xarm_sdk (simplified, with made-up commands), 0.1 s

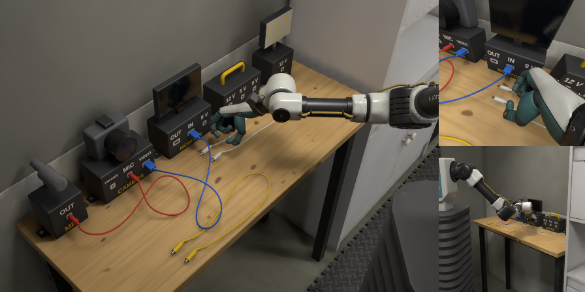R 485 -477 44, 28 39 -88, 81 -58 0, 12, tips 17 28 107, 17 66 108, 6 44 75, -10 40 66, -22 39 60. Base. Camera 450 555 1018, 3 -72 -69, -100 -5 1
arm.set_servo_cartesian([484.8, -477.5, 43.6, 179.8, -28.7, 54.6])
arm.set_gripper_position(104)
arm.move_thumb(17.3, 28.0, 106.9)
arm.move_index(17.5, 66.0, 108.0)
arm.move_middle(6.2, 43.6, 74.6)
arm.move_ring(-9.8, 40.0, 66.3)
arm.move_little(-21.7, 38.9, 60.0)
base.move(0.0, 0.0, 0.0)

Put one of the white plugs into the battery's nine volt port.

arm.set_servo_cartesian([484.6, -477.2, 44.0, 179.8, -28.6, 54.6])
arm.move_thumb(17.4, 27.9, 106.9)
arm.move_index(17.0, 65.8, 108.1)
arm.move_middle(6.2, 43.7, 74.7)
arm.move_ring(-9.9, 40.0, 66.4)
arm.move_little(-21.5, 38.9, 60.1)
